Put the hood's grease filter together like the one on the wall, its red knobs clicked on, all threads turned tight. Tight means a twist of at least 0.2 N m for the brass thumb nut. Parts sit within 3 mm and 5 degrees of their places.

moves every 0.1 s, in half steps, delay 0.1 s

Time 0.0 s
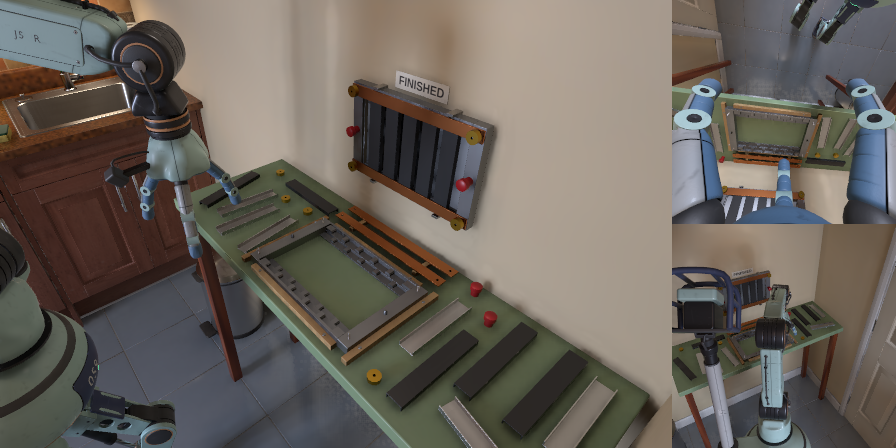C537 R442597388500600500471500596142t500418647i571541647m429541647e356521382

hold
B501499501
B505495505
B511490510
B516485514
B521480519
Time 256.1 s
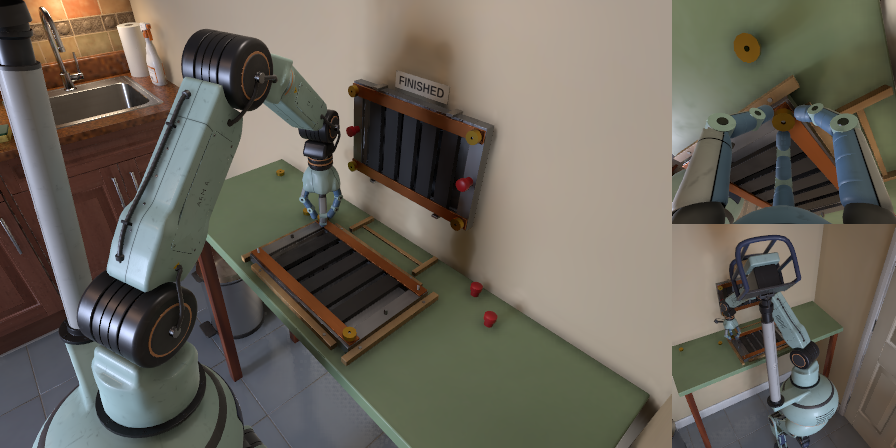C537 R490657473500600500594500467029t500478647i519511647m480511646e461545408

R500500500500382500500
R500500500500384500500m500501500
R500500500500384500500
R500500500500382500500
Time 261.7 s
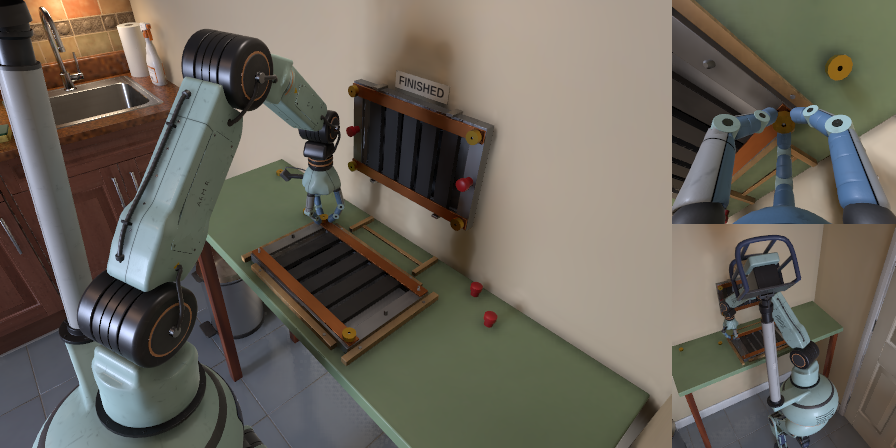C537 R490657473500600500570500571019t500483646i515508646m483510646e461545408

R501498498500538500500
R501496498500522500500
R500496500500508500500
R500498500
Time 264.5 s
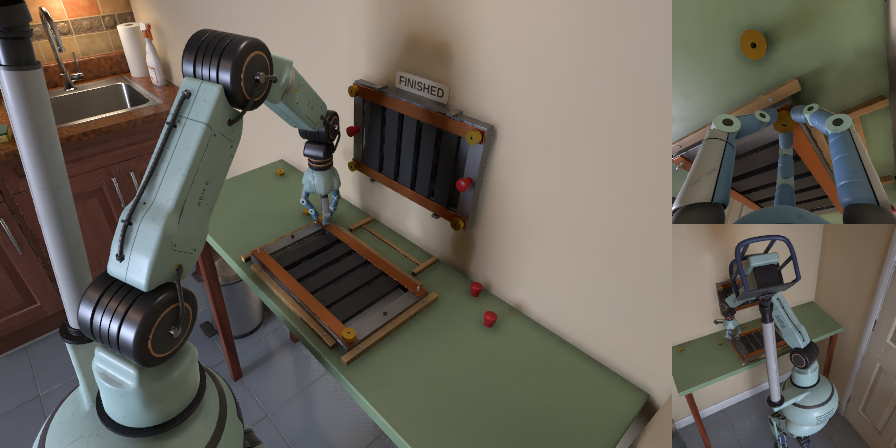C537 R490657473500600500594500465020t500484646i516508646m485512646e461545408

R498496499499514502500
R500500500500500500500i471496484m520478484
hold
Ri472496485m518478485
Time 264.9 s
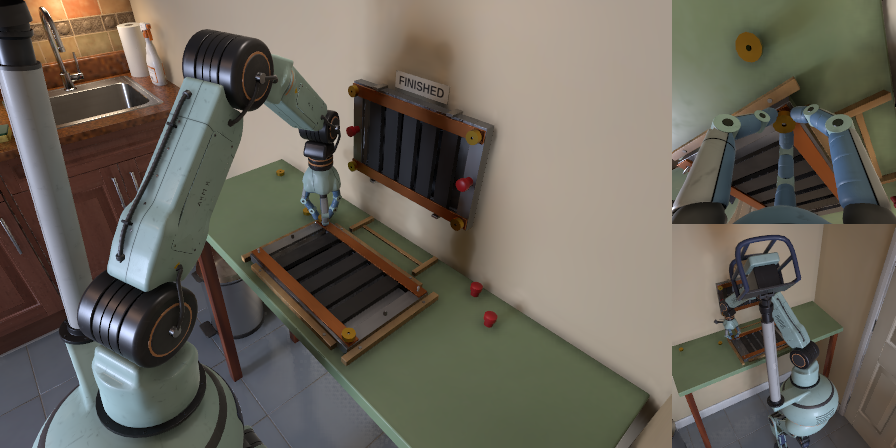C537 R490657473500600500592500461019t500483646i516509646m486512646e461546408

Ri473494485m519477484
Ri477489486m518478485
Ri479489487m518480485
Rt500508497i489495495m509491495
Rt500500499i500501500m500501500
Rt500498500i502502500m498501500
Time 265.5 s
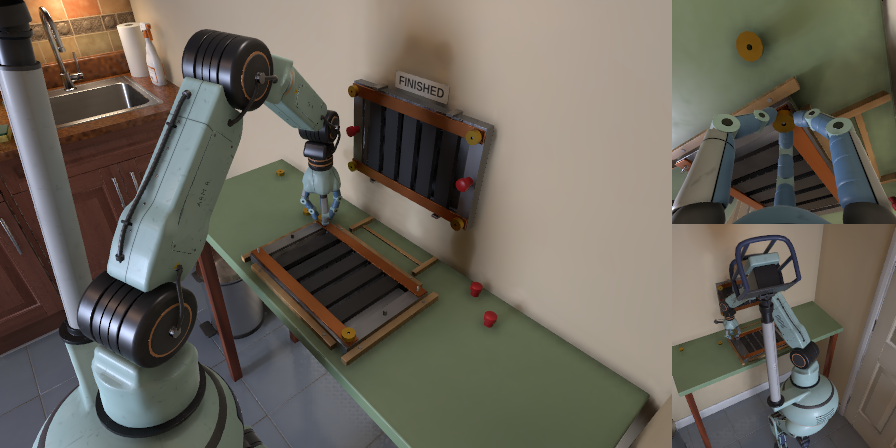C537 R490657473500600500592500462021t500482646i513513646m486512646e461545408

Rt500496500i503503500m496502500
Rt500494500i507502500m493501500
Rt500494500i508500500m493501500
Ri506499500m495500500
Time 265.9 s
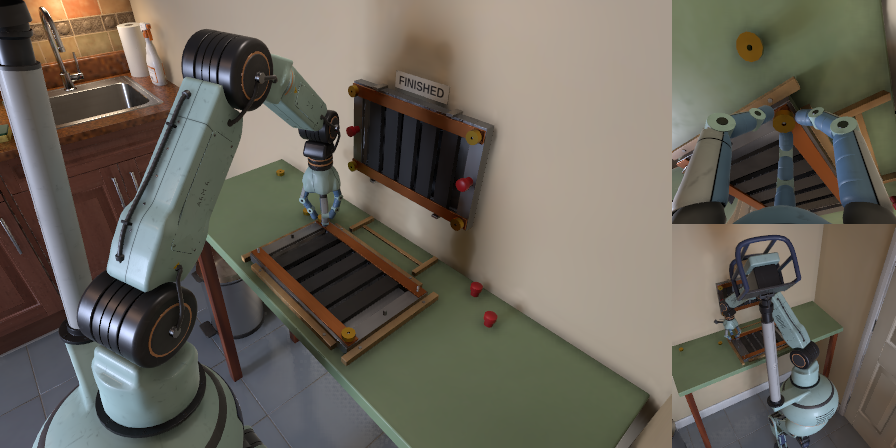C537 R490657473500600500592500461030t500477646i517515646m481514646e461545408

Ri503498500
Ri502499500
hold
R500488500500496500500
R499472502500492500500
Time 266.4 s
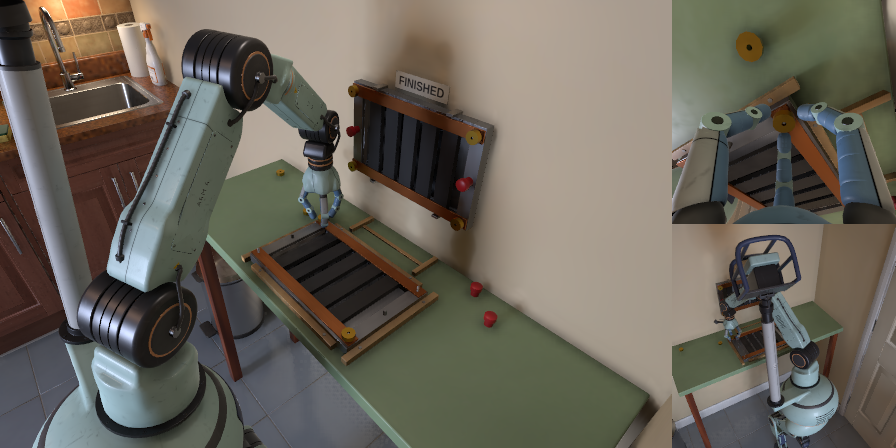C537 R490657473500600500592500461036t500474646i522513646m477514646e461545408

R497468505500474500500
R493478510500448500500
R491488513500432500500
R490494515500428500500
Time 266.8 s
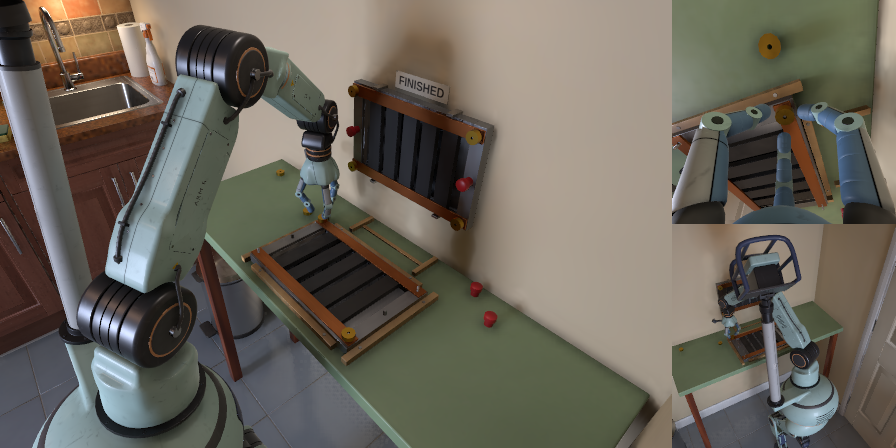C537 R489651475500600500600500495036t500474646i522514646m477514646e459544407

R493498514500428500500
R493500514500430500500
R491502513500430500500
R490502515500428500500
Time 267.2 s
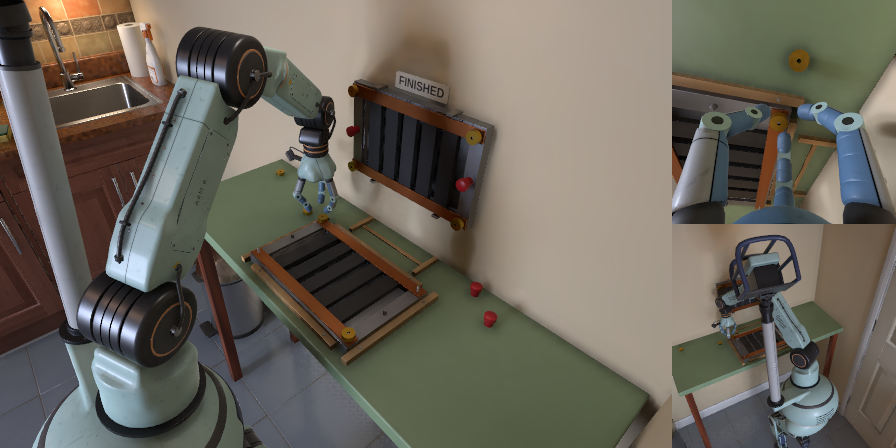C537 R487651478500600500591500541036t500474646i523514646m477514646e459545408

R493500514500428500500
R493500514500428500500
R491500513500428500500
R491500513500428500500
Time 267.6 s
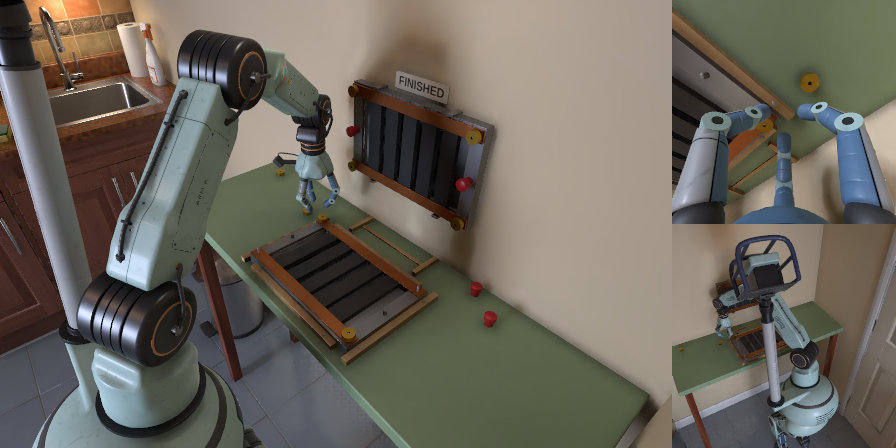C537 R485651481500600500556500583036t500474646i523514646m477514646e458546410

R490500515500428500500
R492500516500428500500
R492500516500426500500
R491500513500428500500
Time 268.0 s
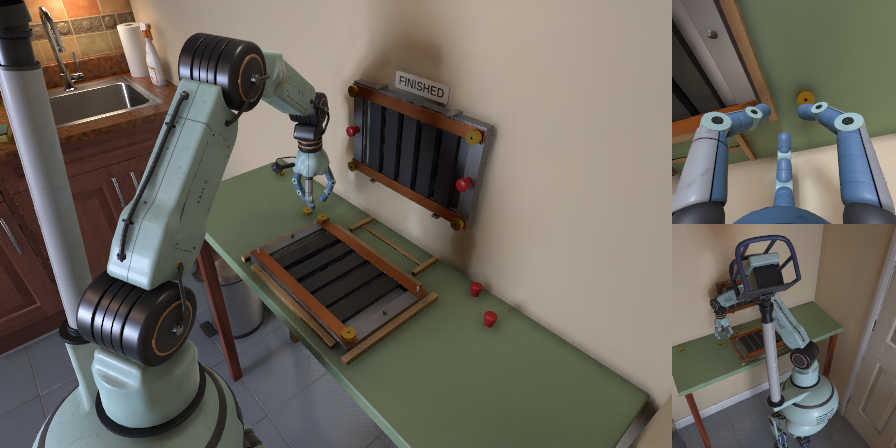C537 R483651485500600500497500600036t500474646i523514646m477514646e457548412

R491500513500430500500
R493500514500428500500
R493500514500426500500
R491500513500428500500
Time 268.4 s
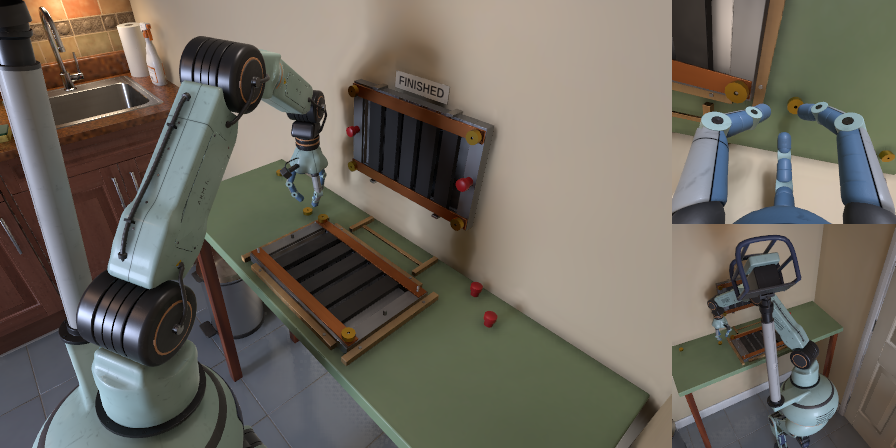C537 R482651487500600500452500588036t500474646i523514646m477514646e457549414

R491500513500434500500
R492500512500442500500
R496500509500454500500
R497500505500470500500
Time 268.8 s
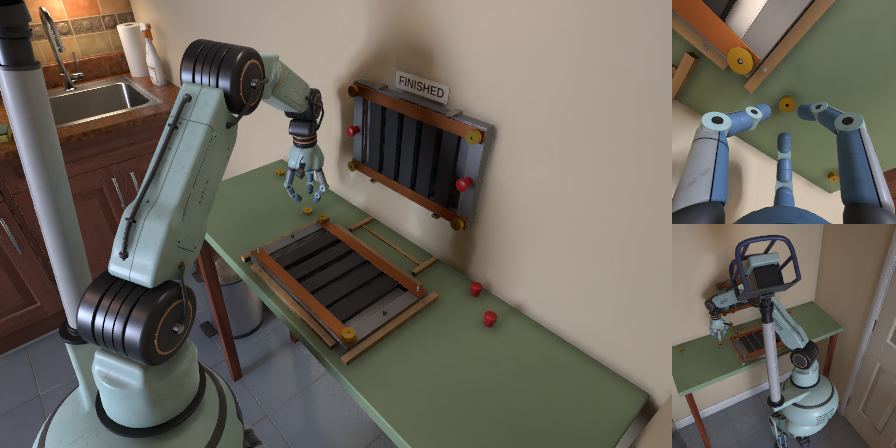C537 R480651490500600500415500553036t500474646i523514646m477514646e456551416

R498500503500484500500
hold
hold
hold
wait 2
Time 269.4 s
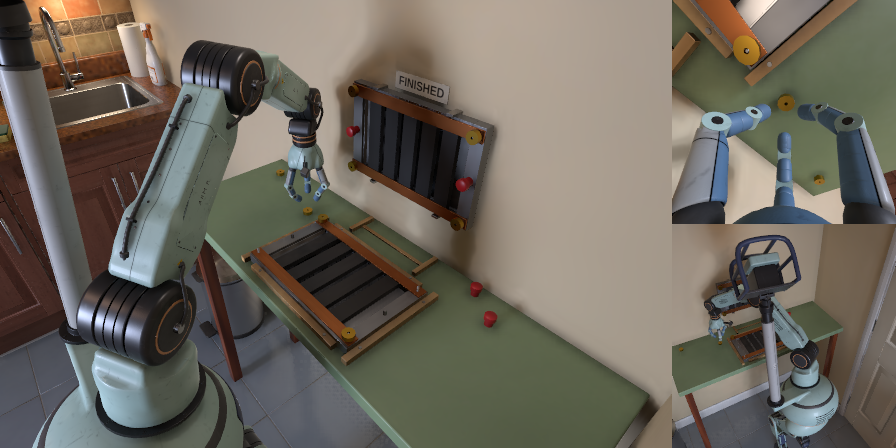C537 R480651491500600500412500547036t500474646i523514646m477514646e456551416

hold
R500502500
hold
R500502500
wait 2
R500502500
R500514500
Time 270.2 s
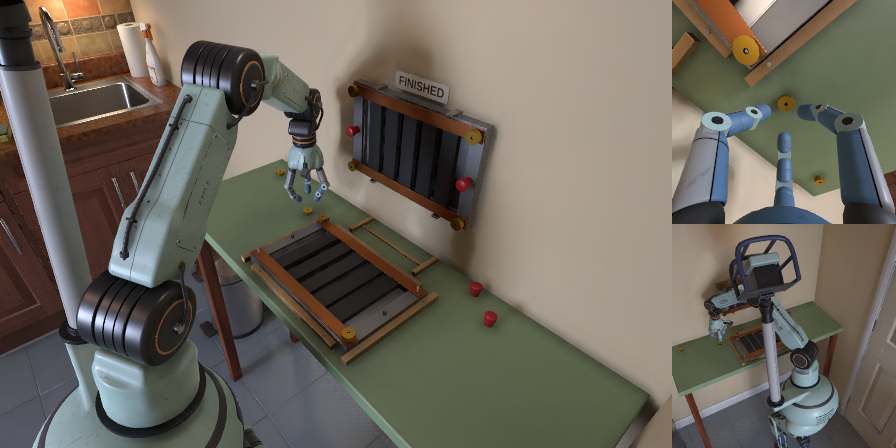C537 R480651491500600500412500547036t500474646i523514646m477514646e456551416

R498526499500498500500
R498534499
R497534501
R498532499
